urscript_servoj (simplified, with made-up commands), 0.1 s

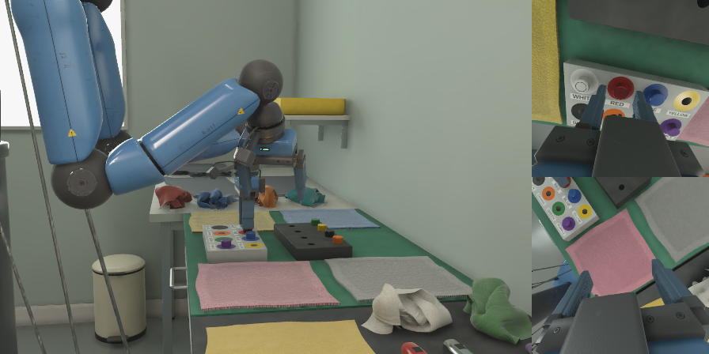R joints -4 0 125 26 -109 -49, 444 -99 1004, 20 42 -88, 90 -43 0, 94. L joints 5 1 101 0 -102 -4, 444 245 858, 0 0 -100, 1 -100 0, 44. Torso joints 748. Base. Camera 246 -1070 1181, 18 97 -15, 98 -18 1
right: servoj([-0.0686, 0.0051, 2.1763, 0.4473, -1.8962, -0.8546])
right: rq_move(0)
left: servoj([0.0819, 0.0231, 1.7618, 0.0017, -1.7806, -0.0754])
left: rq_move(136)
set_torso([0.748])
set_base([0.000, 0.000, 0.0000])

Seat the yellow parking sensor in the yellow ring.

left: servoj([0.0819, 0.0296, 1.8006, 0.0017, -1.8273, -0.0756])
set_base([0.000, 0.000, 0.0001])
